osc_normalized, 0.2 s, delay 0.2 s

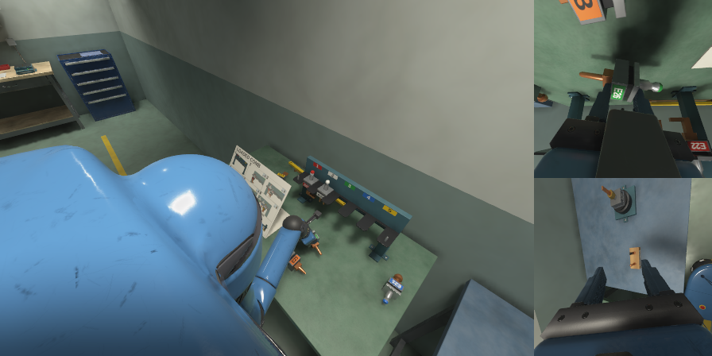R 454 -375 331, 52 -22 -83, -85 -22 -47, 63. L 519 395 91, 57 2 -82, 13 99 11, 42. Base. Head 57 42. Camera 76 71 905, 40 62 -67, 84 -54 0

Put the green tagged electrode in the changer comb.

[0.000, 0.000, 0.000, 0.000, 0.000, 0.000, -0.34, 0.006, 0.012, 0.022, 0.119, -0.129, -0.140, 0.32, 0.000, 0.000, 0.000, 0.000, 0.000]
